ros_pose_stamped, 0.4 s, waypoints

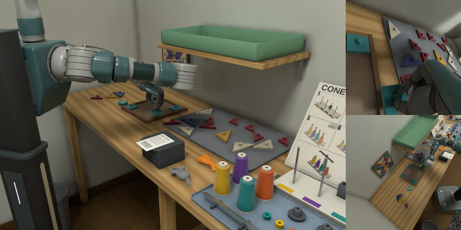R 441 -274 69, 1 0 -100, 24 -97 1, 2, tips 15 32 125, 16 55 126, 6 43 68, -10 41 60, -21 40 54. Base. Camera -732 -727 558, 88 28 -39, 29 -96 -3
pose: {position: {x: 0.4409, y: -0.2739, z: 0.0689}, orientation: {x: 0.993, y: 0.120, z: 0.004, w: 0.003}}
gripper: {position: 0.0025}
thumb: {thumb_x: 0.0147, thumb_y: 0.0317, thumb_z: 0.1249}
index: {index_x: 0.0161, index_y: 0.0548, index_z: 0.1261}
middle: {middle_x: 0.0062, middle_y: 0.0435, middle_z: 0.0677}
ring: {ring_x: -0.0101, ring_y: 0.0413, ring_z: 0.0599}
little: {little_x: -0.0213, little_y: 0.0403, little_z: 0.0542}
base: {forward: 0.0000, left: 0.0000, turn_left: 0.000}

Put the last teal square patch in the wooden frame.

pose: {position: {x: 0.4675, y: -0.2227, z: 0.0608}, orientation: {x: 0.991, y: 0.134, z: 0.005, w: -0.001}}
gripper: {position: 0.0000}
thumb: {thumb_x: 0.0150, thumb_y: 0.0373, thumb_z: 0.1235}
index: {index_x: 0.0171, index_y: 0.0488, index_z: 0.1242}
middle: {middle_x: 0.0062, middle_y: 0.0437, middle_z: 0.0671}
ring: {ring_x: -0.0102, ring_y: 0.0415, ring_z: 0.0593}
little: {little_x: -0.0208, little_y: 0.0407, little_z: 0.0538}
base: {forward: -0.0001, left: 0.0000, turn_left: 0.000}
